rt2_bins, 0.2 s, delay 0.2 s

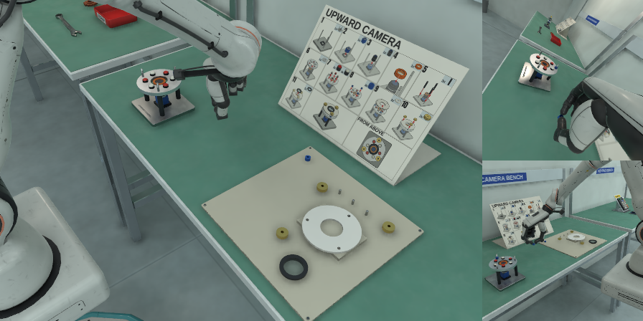R 628 132 91, 5 7 -100, 50 86 8, 0, tips 24 51 154, 27 79 157, 9 62 97, -14 58 87, -31 57 79. Camera 101 -565 720, 48 56 -68, 76 -65 0

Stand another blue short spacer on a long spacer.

0 117 163 138 128 128 128 255 128 128 128 128 128 128 128 128 128 128 128 128 128 128 128
